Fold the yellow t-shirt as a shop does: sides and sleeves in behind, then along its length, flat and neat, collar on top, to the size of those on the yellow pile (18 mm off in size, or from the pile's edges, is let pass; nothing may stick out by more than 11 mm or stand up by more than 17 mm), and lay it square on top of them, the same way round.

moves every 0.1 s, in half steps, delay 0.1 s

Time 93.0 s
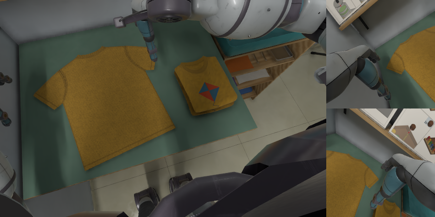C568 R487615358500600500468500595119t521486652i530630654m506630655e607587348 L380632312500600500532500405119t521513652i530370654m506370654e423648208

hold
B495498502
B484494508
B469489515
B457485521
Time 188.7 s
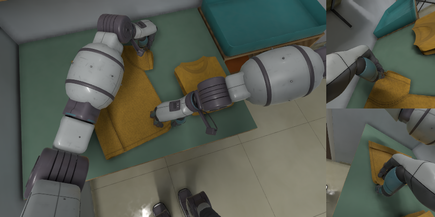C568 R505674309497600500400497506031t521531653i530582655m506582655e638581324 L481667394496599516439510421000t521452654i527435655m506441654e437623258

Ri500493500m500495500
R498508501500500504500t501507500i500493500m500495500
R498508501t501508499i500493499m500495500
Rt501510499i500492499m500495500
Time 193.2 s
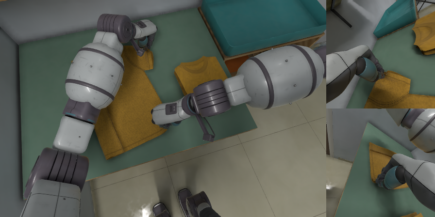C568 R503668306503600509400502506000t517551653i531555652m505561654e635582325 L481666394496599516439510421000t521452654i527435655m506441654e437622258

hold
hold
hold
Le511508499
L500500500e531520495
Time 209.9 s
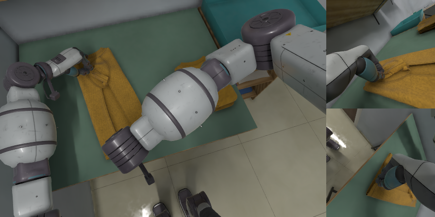C568 R477671290537578551417552481000t517552653i531555652m505561654e566594337 L421668364521593531452537421000t521452654i527435656m506441654e425636222

R491500496 L493502499503500501500
R491502496 L491502500504498503500
R491502496 L491502500504498503500
R493500495 L493502499
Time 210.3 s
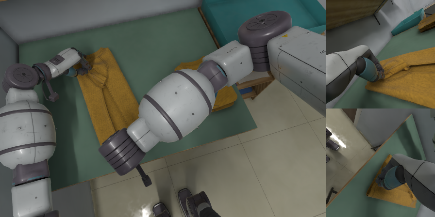C568 R475671289537578551417553481000t517552653i531555652m505561654e564594336 L420668365519592534452538421000t521452654i527435656m506441654e425636221

R494500497 L493500499503500501500
R496500497
R497500499
hold
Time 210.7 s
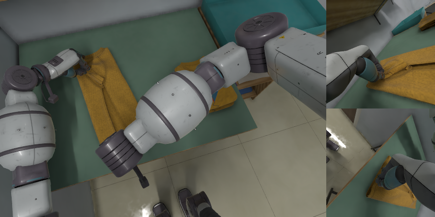C568 R474671288537578551417553481000t517552653i531555652m505561654e562595336 L418669364518592535452540422000t521452654i527435656m506441654e425636220

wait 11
R499498498
Rt506520492i498494497m501495497
R499496498t505502498i498508501m500506499
R497496499t504488501i499520503m500510501
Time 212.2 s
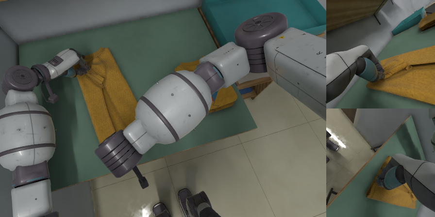C568 R473671288537578551417552481000t517552653i531556653m506561654e562595336 L418669365518592535452540422000t521452654i527435656m506442654e425636220

R497496499t504486501i499519501m500515500
R499496498m500512500
R499496498i500507500
R497494499
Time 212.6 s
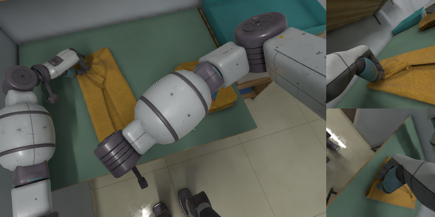C568 R473670288537578551417552481017t521539654i530576654m505577654e561595336 L418669365518592535452540422000t521452654i527435656m506442654e425636220

R493486495497500504500
R486480491495502507500
R485476490493504508500
R487474493492506511500
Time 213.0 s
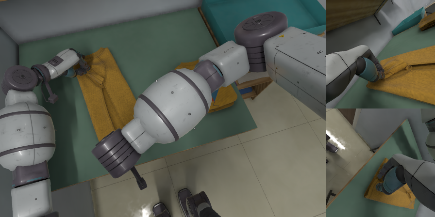C568 R471667287535580549415549480020t521538654i530578655m505578654e562595336 L418668365518592535452540422000t521452654i527435656m506442654e425636220

R491474500490506512500
R498476508490506512500
R503478519491506514500e543486513
R503476530490506515500
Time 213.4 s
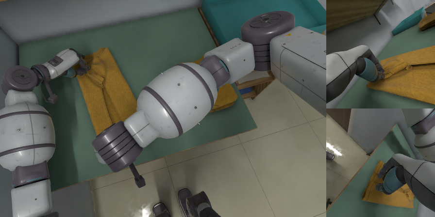C568 R469661287530586541410540481020t521538654i530578655m505578654e568593338 L418669365518592535452540422000t521452654i527435656m506442654e425636220

R502474542488508516500
R501476554489508517500 L498500501
R502480563489508517500
R502480572489508517500
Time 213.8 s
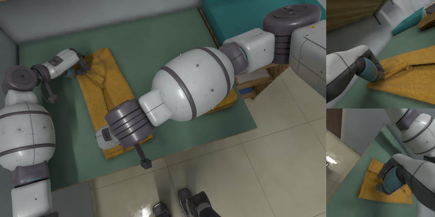C568 R469656296521592533405527484020t521538654i530578655m505578654e583589340 L418669365518592535452540422000t521452654i527435656m506442654e425636221

R500480577489510517500
R497484579489510517500e561474504
R494488578489508517500
R491490577489508517500
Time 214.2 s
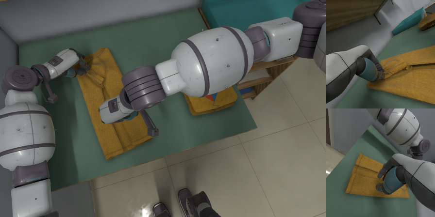C568 R469653311512596525402515488020t521538654i530578655m505578654e594585340 L418669365518592535452540422000t521452654i527434656m506442654e425636220

R489496569488508516500
R488498563490510515500
R485502558490508512500
R484504556491508509500
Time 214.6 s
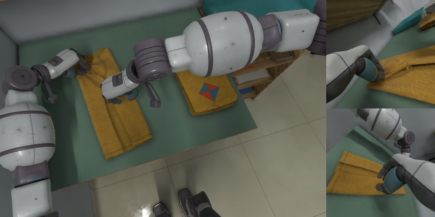C568 R466651327501599515400502495020t521538654i530578655m505578654e603583340 L418669365518592535452540422000t521452654i527434656m506442654e425636220

R483506552493508508500e499494503
R485510549493506508500
R486512546492506506500
R487514543494506506500
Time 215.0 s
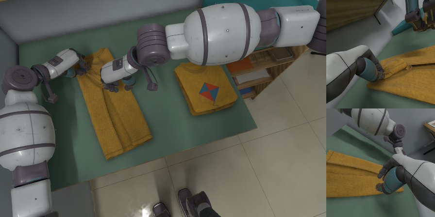C568 R462653338496600509400496500020t521538654i530578655m505578654e602582340 L418669365518592535452540422000t521452654i527434656m506442654e425636221

R488514541494506506500
R488514538494506506500
R489514535496504505500
R491512530497504504500
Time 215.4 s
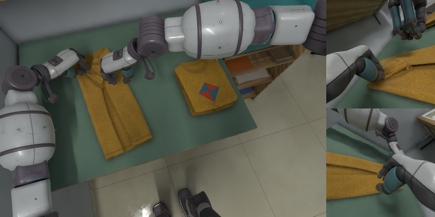C568 R459656347492600504400492505020t521538654i530578655m505578654e600583340 L418669365518592535452540422000t521452654i527434656m506442654e425636221

R495506516
hold
R500500500501500502500
hold
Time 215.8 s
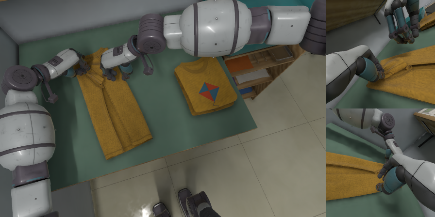C568 R458657350491600503401491506020t521538654i530578655m505578654e600584340 L418669365518592535452540422000t521452654i527434656m506442654e425636221

hold
hold
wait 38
R497500506501494497500
R494502514503490496500
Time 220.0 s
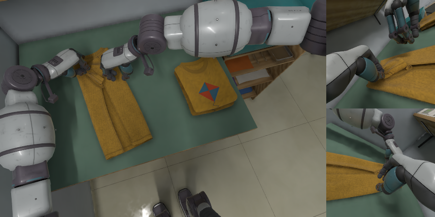C568 R458657350491600503401491505020t521538654i530578655m505578654e600583340 L418669365518592535452540422000t522452654i527434656m506442654e425636220

R491502521503486496500
R491504521504484495500e476478515
R490504524505482497500
R489508522505480497500
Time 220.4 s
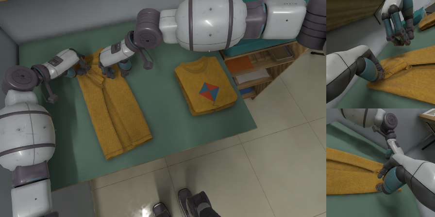C568 R457658354493600506400494494020t521538654i530578655m505578654e595579343 L418669365518592535452540422000t522452654i527434656m506442654e425636221

R488510520504480495500
R488512520506480494500
R487514518506480494500
R486514516504480495500
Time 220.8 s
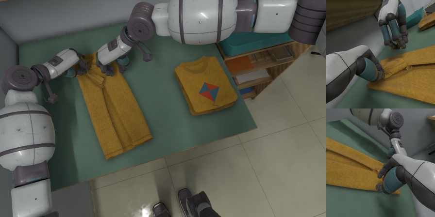C568 R454660359495600508402497480020t521538654i530578655m505578654e589579344 L418669365518592535452539422000t522452654i527434656m506442654e425636221

R486516516504480495500
R487518514506480494500
R486520512504482495500
R482522509502484495500
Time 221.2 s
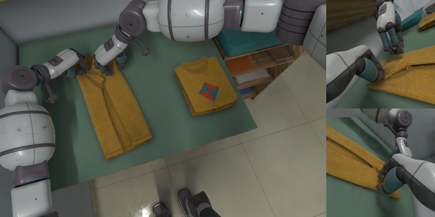C568 R452664362497599511406501465020t521538654i530578655m505578654e582580344 L418669365518592535452539422000t522452654i527434656m506442654e425636221

R478528505501488493500
R473528501500490496500
R479518495e469502496
R485506490e485496501
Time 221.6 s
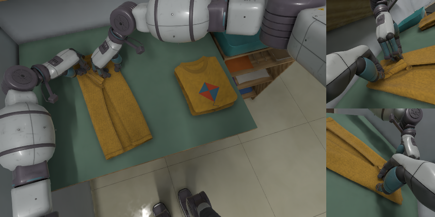C568 R446670363500599511411505455020t521538654i530578655m505578654e571582343 L418669365518592535452539422000t522452654i527434656m506442654e425636220

R489498488
R489502483
R485498485
R483498484
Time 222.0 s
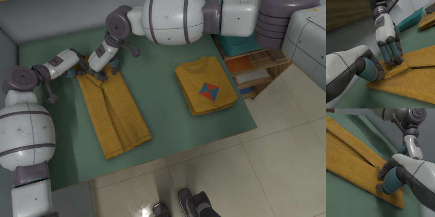C568 R444670361500599512411505455020t521538654i530578655m505578654e570582343 L418669364518592535452539422000t522452654i527434656m506442654e425636220

R485502481
R484500479
R485498481
R485500481
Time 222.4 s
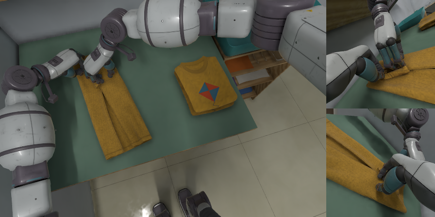C568 R441670357500599512411505455020t521538654i530578655m505578654e567583343 L418669365518592535452540422000t522452654i527434656m506442654e425636220

R485502481
R485502481
R488502482
R489502483
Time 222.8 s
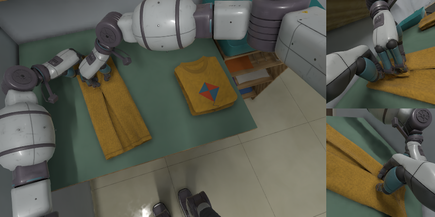C568 R437670353500599512411505455020t521538654i530578655m505578654e565583343 L418669365518592535452540422000t522452654i527434656m506442654e425636221

R490502485
R491500487
hold
R499500498
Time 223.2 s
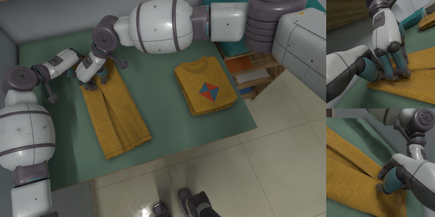C568 R435671349500599512411505455020t521538654i530578655m505578654e563584342 L418669365518592535452540422000t522452654i527434656m506442654e425636221

hold
hold
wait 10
R499484494e499484507
R499468489
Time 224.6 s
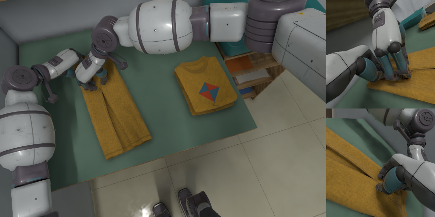C568 R435671349500599512411505455020t521538654i530578655m505578654e563584342 L418669365518592535452540422000t522452654i527434656m506442654e425636221

R501462488500504500500
R508472485498510501500
R513474486499516503500
R522472486498520505500
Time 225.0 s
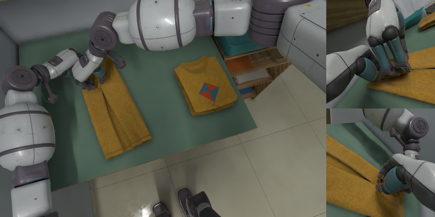C568 R436663346500599511408504460020t521538654i530578655m505578654e568579345 L418669364518592535452540422000t522452654i527434656m506442654e425636220

R531476486498522505500
R538480482498524505500
R542480482497526506500
R545482483497526506500
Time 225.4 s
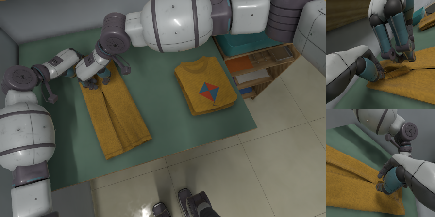C568 R443658342498599511403500477020t521538654i530578655m505578654e580578345 L418669365518592535452540422000t522452654i527434656m506442654e425636221

R545486483498526505500
R545488483497526504500e558510490
R543488484496526502500
R542488485496526502500
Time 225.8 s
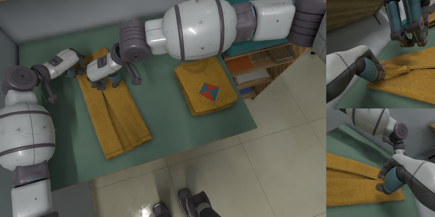C568 R453654339496599509400496497020t521538654i530578655m505578654e593581342 L418669365518592535452540422000t522452654i527434656m506442654e425636221

R540490486496526502500
R540492486498526501500
R539492488498524501500
R535494488498522501500
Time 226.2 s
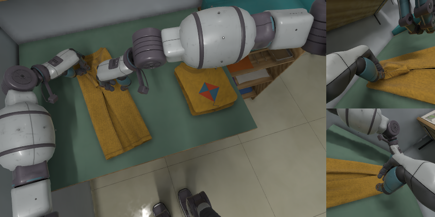C568 R461652335496600508402495517020t521538654i530578655m505578654e603585338 L418668365518592535452540422000t522452654i527434656m506442654e425636221

R534496491497520499500
R531498490497518499500
R528500492498516501500
R523500492498514501500
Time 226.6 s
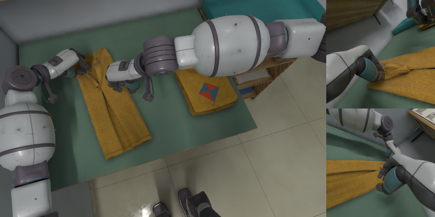C568 R469651333497600507405495532020t521538654i530578655m505578654e610588335 L418669365518592535452540422000t522452654i527434656m506442654e425636221

R513498495500508500500
hold
hold
hold
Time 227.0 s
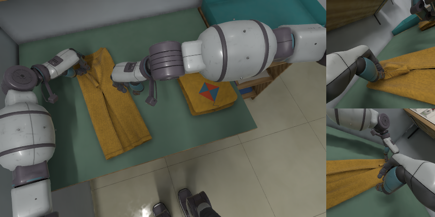C568 R471651332496600507407494536020t521538654i530578655m505578654e611589334 L418668365518592535452540422000t522451654i527434656m506442654e425636221

hold
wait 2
R502502499
hold
hold
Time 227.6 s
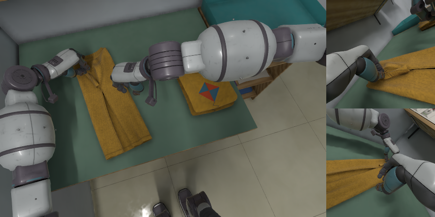C568 R471651332497600507407494536020t521538654i530578655m505578654e611589334 L418669365518592535452540422000t522452654i527434656m506442654e425636221

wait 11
R498500501
R492500502500496500500t500498500i500502500m500502501
R485500506500492500500e488488511
R478500510500488500500
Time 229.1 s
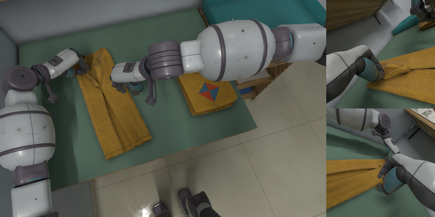C568 R470651333496600506406494533022t521536654i530580655m505579655e610588335 L418669365518592535452540422000t522452654i527434656m506442654e425636221

R474500514501486502500
R469504514499484503500
R466504516499482503500
R462506518500478504500
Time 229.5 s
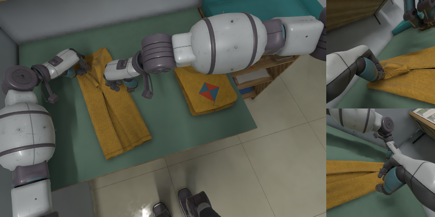C568 R463652336495600506403493522024t521536654i530580655m505580655e605586338 L418669365518592535452539422000t522452654i527434656m506442654e425636220

R459508517500476504500
R458510520502476504500
R458512523502476504500
R457516521499476503500
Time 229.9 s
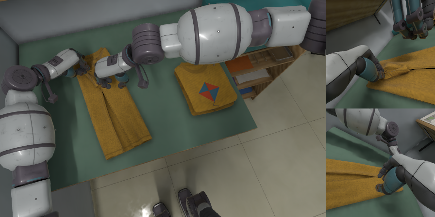C568 R454654340491599506400491503024t521536654i530580655m505580655e596582342 L418669365518592535452539422000t522452654i527434656m506442654e425636221

R457514521499476503500e450474520
R457516521500474504500e448476517
R459518522500474504500e448486509
R461520521502476504500e450498504
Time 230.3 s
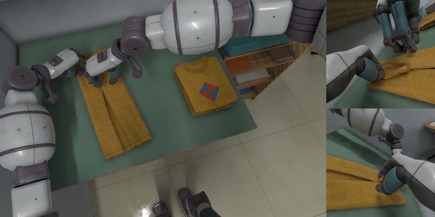C568 R444658345488599504402488484024t521536654i530580655m505580655e585577345 L418668365518592535452540422000t522452654i527434656m506442654e425636221

R462522518502478504500e452510499
R462524518499480503500
R463524520496484502500
R474530514496486500500
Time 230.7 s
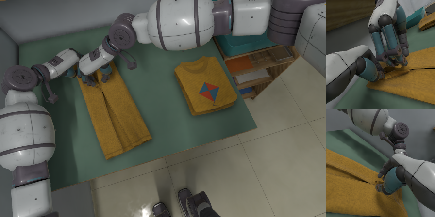C568 R436663349485599501406486470024t521536654i530580655m505580655e574581344 L418668365518592535452540422000t522452654i527434656m506442654e425636221

R484534508498490501500
R493530504
R499524503500500500500
R500514500
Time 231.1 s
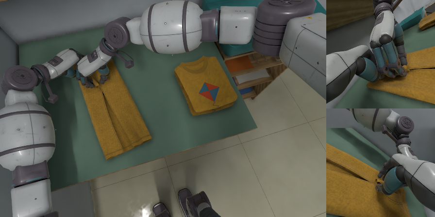C568 R434669350485599499407485466024t521536654i530580655m505580655e569587341 L418669365518592535452540422000t522452654i527434656m506442654e425636221

hold
hold
hold
R500504500t500504500i500498500m500497500
R499506498t500507500i500495500m500494500
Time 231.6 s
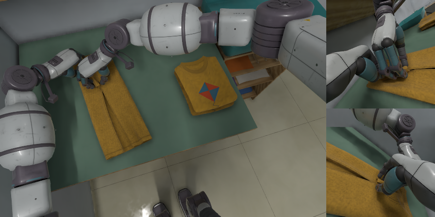C568 R433670350485599499407486466024t521536654i530580655m505580655e569587341 L418669365518592535452540422000t522452654i527434656m506442654e425636221

R497504499i500495500
R497500499t500506500i500495500m500494500
R497500499t500506500i500495500m500494500
Rt500506500i500495500m500494500
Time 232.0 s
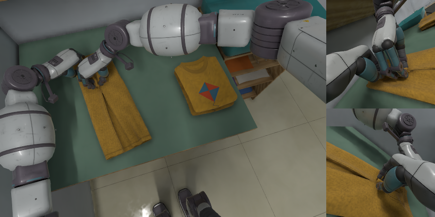C568 R433671350485599499407486466010t521543654i530574655m505573655e569588340 L418669365518592535452540422000t522452654i527434656m506442654e425636221

R497500499t500506499i500494500m500494499
Rt500507499i500494500m500494499
R497500499i500494500m500494500
Rt500506500i500493500m500495500e497494504
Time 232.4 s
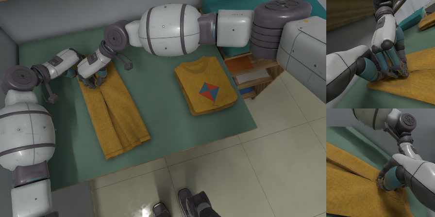C568 R433671350485599499407486466000t521548654i530569655m505566655e568588340 L418669365518592535452540422000t522452654i527434656m506442654e425636221

Rt500502499i500492498m501495499
R500500500t501514496i499490497m501495498
Rt502524491i499484494m501492496
Rt504532487i498480491m501490494
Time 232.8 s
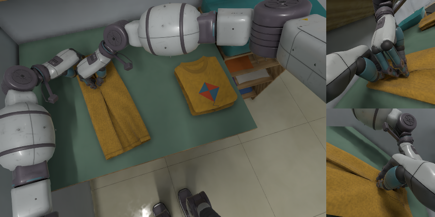C568 R432671350485599499407486466000t521548654i530566656m506563655e568587341 L418669365518592535452540422000t522452654i527434656m506442654e425636221

hold
Rt504531488m501490495
hold
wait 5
R498498496501500497500 L499500498
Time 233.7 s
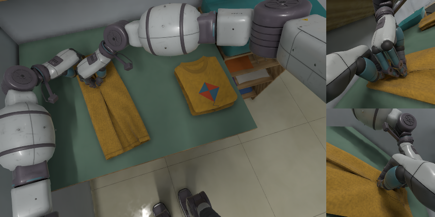C568 R432671350485599499407486466000t520549654i525567655m506563655e568587341 L418669365518592535452540422000t522452654i527434656m506442654e425636221

R497496495503500496500 L497500499
R496492493506500494500 L495500498
R496494493505500493500 L494502497
R493494490507500492500 L494502497
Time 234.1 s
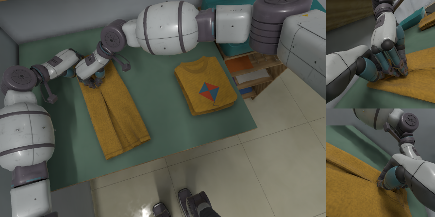C568 R432670349488599501407490465000t520549654i525567655m506563655e567585342 L417669364518592535452540422000t522452654i527434656m506442654e425636220

R493496488506500490500 L494502497
R492496489506500490500 L494500497
R494500489506500490500 L494500497
R494502489506500490500 L494504497
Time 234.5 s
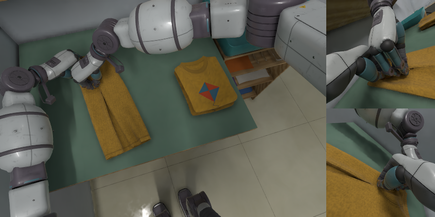C568 R431669346495600506406498465000t520549654i525567655m506563655e563580344 L416669363518592535452540422000t522452654i527434656m506442654e424636220

R495500491506500490500 L492502498
R494502489507498492500
R495504491507500492500 L495500498
R496504493505500493500 L495502498
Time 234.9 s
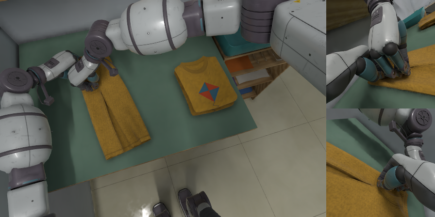C568 R430670345502599511407506465000t520549654i525567655m506563655e558577344 L415669363518592535452540422000t522452654i527434656m506442654e424636219

R497502495e485488501 L495502498
R498502496501500497500e489490501
hold
hold
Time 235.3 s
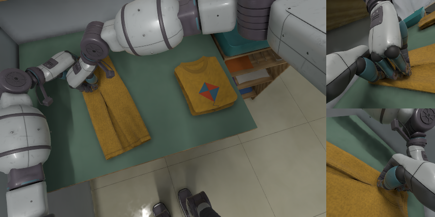C568 R429670344505599513407510465000t520549654i525567655m506563655e555575344 L414669362518592535452540422000t522452654i527434656m506442654e423636219

hold
hold
Rt504529489i504480492m501491495 Lt502473489i501522491m500505496
Rt503517493i504489495m500499497 L500498500t501485494i502507498m500497499
Rt501497498i502506499m500512500 Lt498503498i499494499m500488500
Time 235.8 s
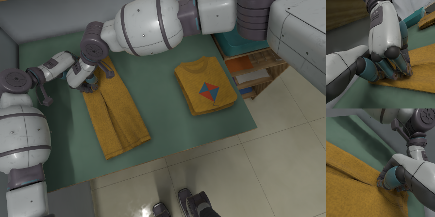C568 R429671344505599513407510465000t522549654i531567656m506564655e555575344 L414669362518592535452540422000t524451654i535435656m506442652e423636219

Rt499486499i499514499 Lt497514500i495485499m500483502
Rt500484500i500515500m500514500 Lt499517500i498484499m500479502
R500498500t500487500i500511500m500510499 Li500488499m500486501
Rt500495500i500503500m500506499 Lt500504500i500496499
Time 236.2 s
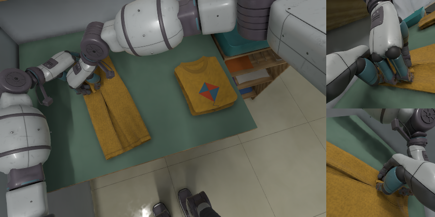C568 R429670344505599512407510465025t521535653i530582655m506580654e555575344 L414669362518592535452540422026t521465653i530419655m506420654e423636219

Rt500499500m500502500 Lm500499500
Li500501500
Rt500501500 L500500500
L500498500
R500498500
L500496500
